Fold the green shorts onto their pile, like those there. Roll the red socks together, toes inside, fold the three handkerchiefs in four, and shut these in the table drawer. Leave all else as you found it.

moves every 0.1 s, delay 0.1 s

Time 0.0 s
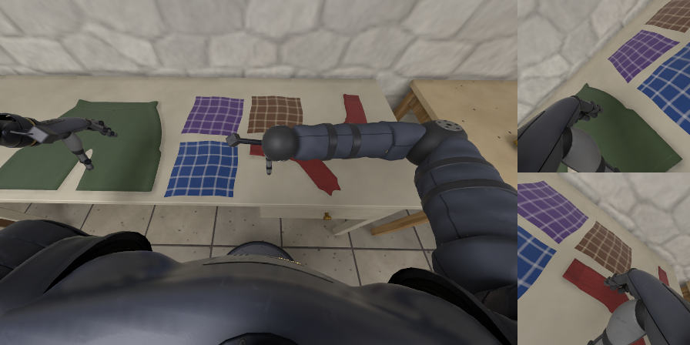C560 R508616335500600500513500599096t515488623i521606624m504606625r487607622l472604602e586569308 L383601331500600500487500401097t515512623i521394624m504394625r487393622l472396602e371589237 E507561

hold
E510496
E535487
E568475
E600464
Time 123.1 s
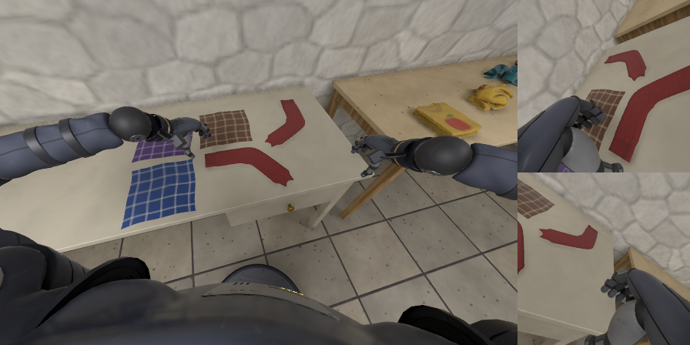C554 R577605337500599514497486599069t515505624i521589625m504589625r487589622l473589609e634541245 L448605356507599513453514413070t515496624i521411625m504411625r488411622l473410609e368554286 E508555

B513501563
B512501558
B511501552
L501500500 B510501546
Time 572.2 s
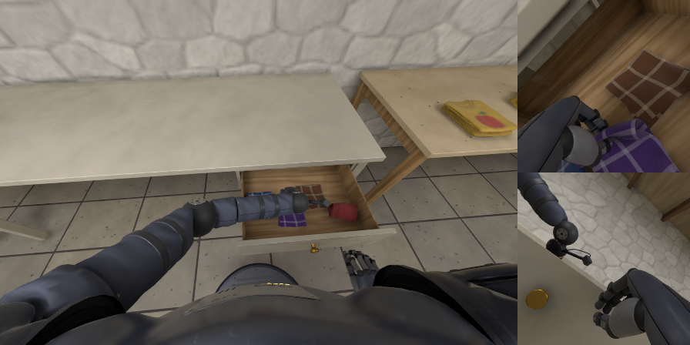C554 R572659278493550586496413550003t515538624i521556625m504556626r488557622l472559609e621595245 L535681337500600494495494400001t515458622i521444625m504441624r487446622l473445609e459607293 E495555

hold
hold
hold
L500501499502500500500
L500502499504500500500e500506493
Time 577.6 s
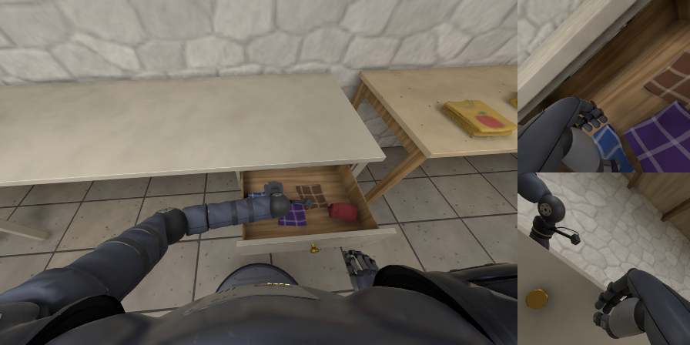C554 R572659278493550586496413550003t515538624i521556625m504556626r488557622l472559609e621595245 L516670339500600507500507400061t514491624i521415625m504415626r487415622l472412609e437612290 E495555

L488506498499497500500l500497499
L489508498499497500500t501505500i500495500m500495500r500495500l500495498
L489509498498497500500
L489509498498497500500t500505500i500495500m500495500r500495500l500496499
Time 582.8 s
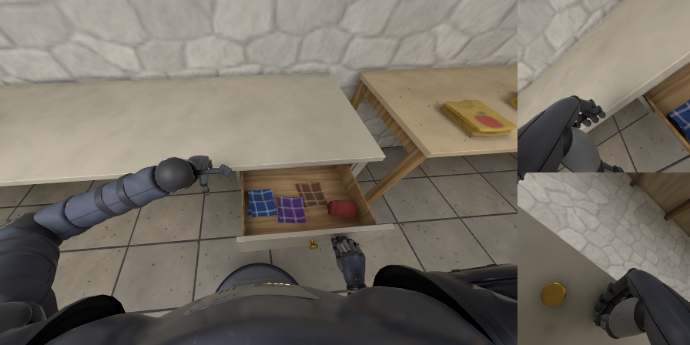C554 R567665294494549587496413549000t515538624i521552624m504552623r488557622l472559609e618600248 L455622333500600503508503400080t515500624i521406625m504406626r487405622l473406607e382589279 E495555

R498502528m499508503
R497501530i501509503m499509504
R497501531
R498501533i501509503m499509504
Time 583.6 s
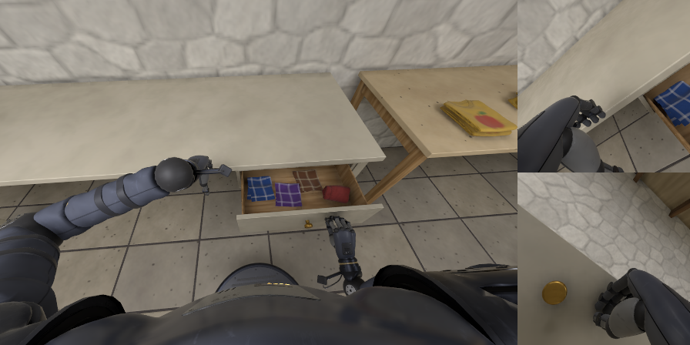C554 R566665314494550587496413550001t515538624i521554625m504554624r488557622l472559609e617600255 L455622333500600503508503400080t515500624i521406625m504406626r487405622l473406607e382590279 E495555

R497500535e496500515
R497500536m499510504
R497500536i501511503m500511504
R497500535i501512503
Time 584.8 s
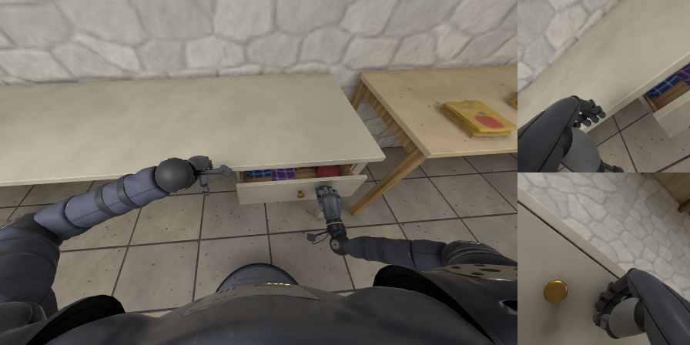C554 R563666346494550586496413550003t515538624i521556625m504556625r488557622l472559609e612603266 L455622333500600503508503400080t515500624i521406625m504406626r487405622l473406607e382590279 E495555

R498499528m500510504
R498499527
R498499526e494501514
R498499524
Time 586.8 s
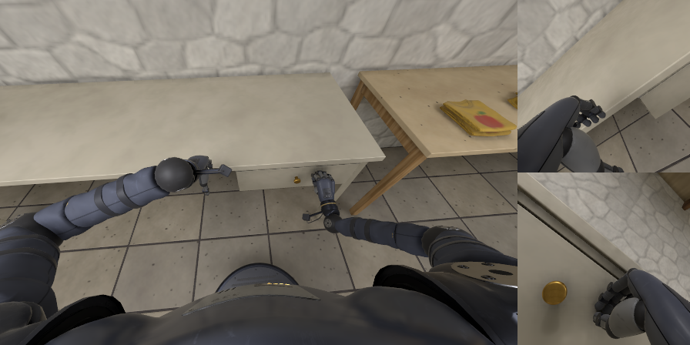C554 R562665364494550587496413550002t515538624i521554625m504554625r488557622l472559609e606605275 L455622334500600503508503400080t515500624i521406625m504406626r487405622l473406607e382590280 E495555

R498500515
R498500517i501518504
R498500518m499515505 L499502503
R498501519i502519504
R498501520i502520504m499516506
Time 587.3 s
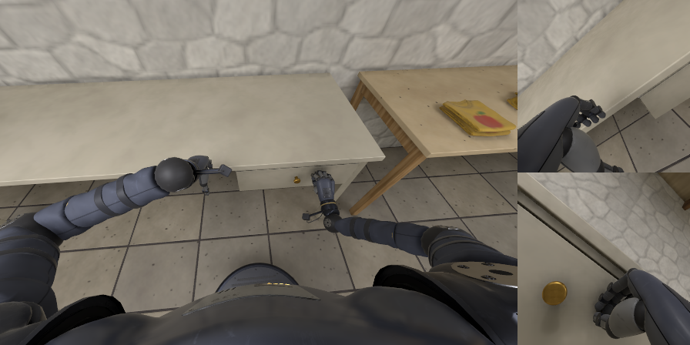C553 R562665364493550587496413550001t515538624i521553624m504554624r488557622l472559609e606605276 L455622334500600504508504400080t515500624i521406625m504406626r487405622l473406607e382590280 E495555

R498501520m499517506
R498501520i502522504
Ri502522505m500519507
Ri502523505m500520507
R498501519499499501500i502524505
R498501517m500521507
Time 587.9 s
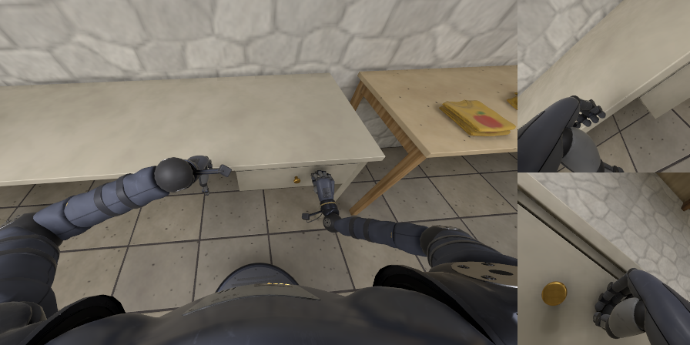C553 R562665365494549587496413549000t515538624i521553624m504553624r488557622l472559609e606605276 L455622334500600504508504400080t515500624i521406625m504406626r487405622l473406607e382590280 E495555

R498501513i502525505
R500500507i502525505m500521507
R502499501
R503496496500500500500
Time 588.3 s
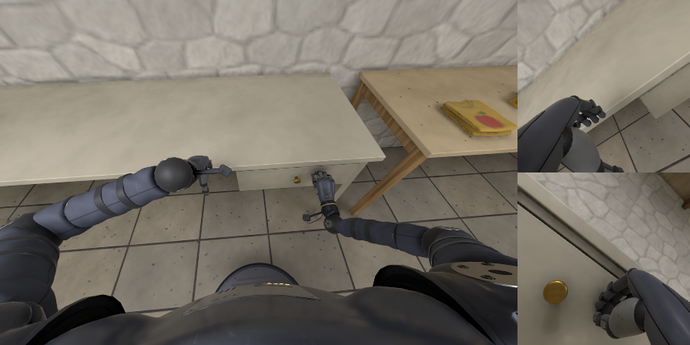C554 R562666362493550586496414550006t515538624i521559626m504559627r488557622l472559609e607604274 L455622333500600503508503400080t515500624i521406625m504406626r487405622l473406607e382589279 E495555

R505493490t500498500i502520502m499515504r500501500l500501500
R507493484t500495500i501518500m499514501r500504500l500504500 L501500500
R508495479t500498500i500506500m499499499r500501500l500501500
R507496477t500494500i499490498m500492496r500506500l500505500
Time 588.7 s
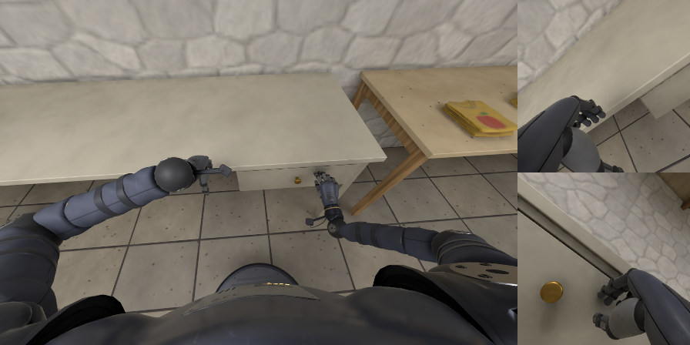C554 R565664356493550586496413550029t515535624i523581628m503577630r488559622l472561609e612602269 L455622333500600503508503400080t515500624i521406625m504406626r487405622l473406607e382590279 E495555

R507495477t500494500i499493499m501491496r500511500l500511500
R506494478t500496500i499512498m501492497l500510500
R506494479t500498500i499492498m500496498r500501500l500501500e509490494
R505494480t500495500i499492498m500502499r500501500l500501500 L499500500
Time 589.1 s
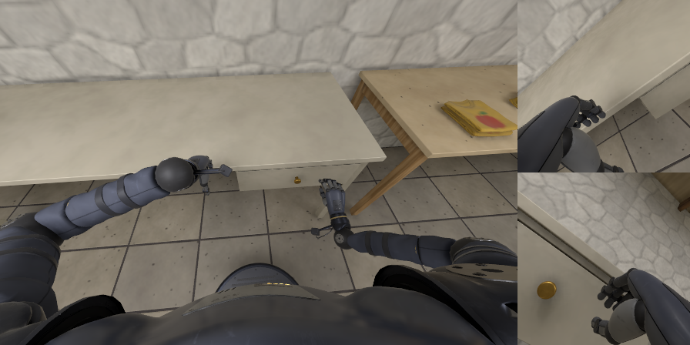C554 R567662346493550586496413550028t515530624i522581627m504565626r488569622l472571609e616598265 L455622333500600503508503400080t515500624i521406625m504406626r487405622l473406607e382590279 E495555

R505494480t500496500i500489498m500503499r500499500l500499500
R505494480t500494500i500502499m500506500r500505500l500505500
R506494481t500498500i500501500m500502500r500501500l500501500
R505495483t500494500i500505500m500506500r500506500l501506500
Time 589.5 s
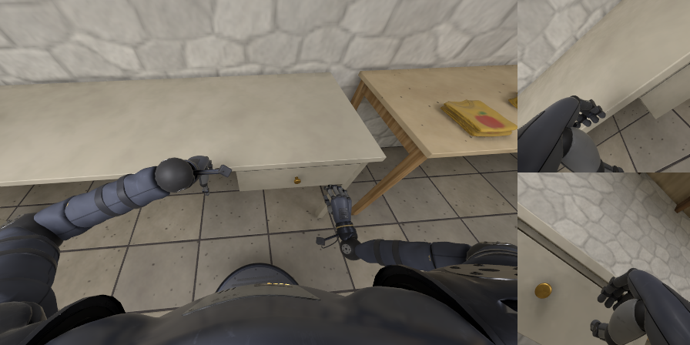C554 R569660338493550586496413550029t515525624i521569625m504568625r488569622l472571609e619595263 L455622333500600503508503400080t515500624i521406625m504406626r487405622l473406607e382590279 E495555

R504495485t500498500i500501500m500502500r500501500l501501500
R503495487t500493500i500506500m500506500r500507500l500506500
R504495488t500499500i500501500m500501500r500501500l500501500
R503496490t500493500i500507500m500507500r500507500l500507500
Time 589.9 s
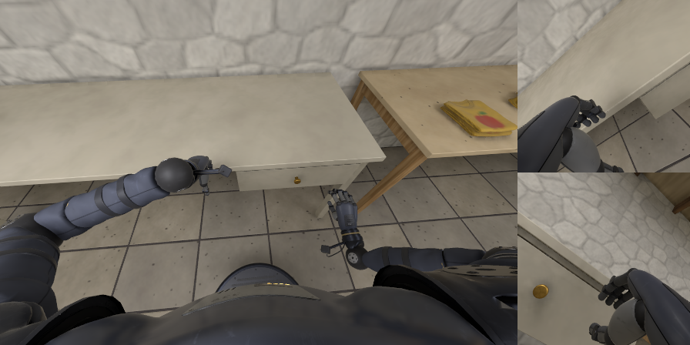C554 R571657331493550586496413550040t515519624i521574625m504574625r488575622l472577610e622592259 L455622333500600503508503400080t515500624i521406625m504406626r487405622l473406607e382590279 E495555

R502497492t500499500i500501500m500501500r500501500l500501500
R502498494t500493500i500507500m500507500r500507500l500507500
R501499496
R500499498m500504500
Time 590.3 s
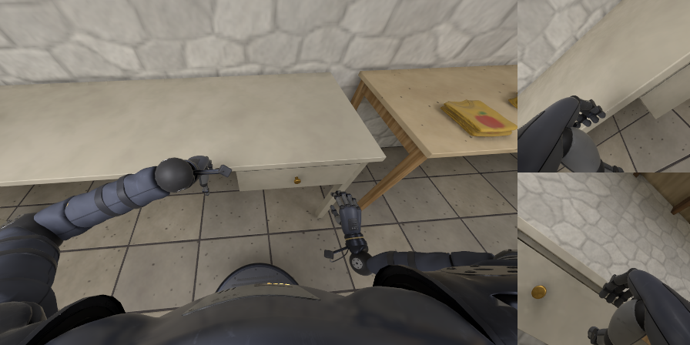C554 R572656327493550586496413550051t515514625i521580625m504580625r488580622l472583610e623591258 L455622333500600503508503400080t515500624i521406625m504406626r487405622l473406607e382590279 E495555

hold
hold
hold
hold
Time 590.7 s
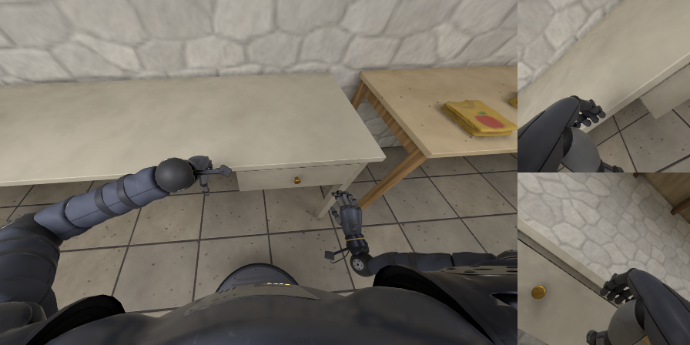C554 R572656327493550586496413550056t515511625i521582625m504582625r488583622l472585610e623590258 L455622333500600503508503400080t515500624i521406625m504406626r487405622l473406607e382590279 E495555

hold
R500500500
hold
hold
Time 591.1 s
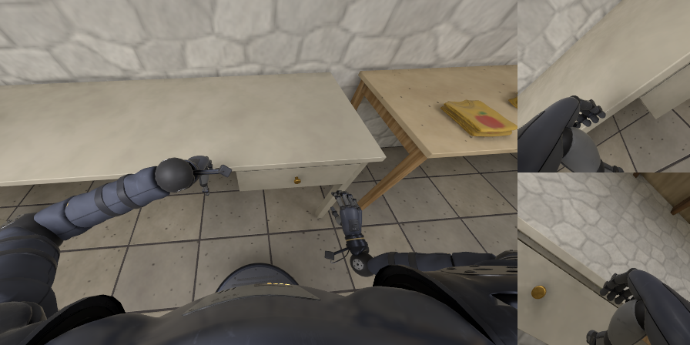C554 R572656327493550586496413550056t515511625i521582625m504582625r488583622l472585610e623590258 L455622333500600503508503400080t515500624i521406625m504406626r487405622l473406607e382590279 E495555

hold
hold
hold
hold
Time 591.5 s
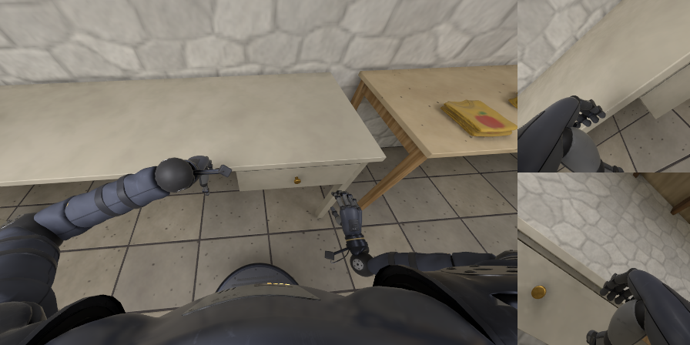C554 R572656327493550586496413550056t515511625i521582625m504582625r488583622l472585610e623590258 L455622333500600503508503400080t515500624i521406625m504406626r487405622l473406607e382590279 E495555

done
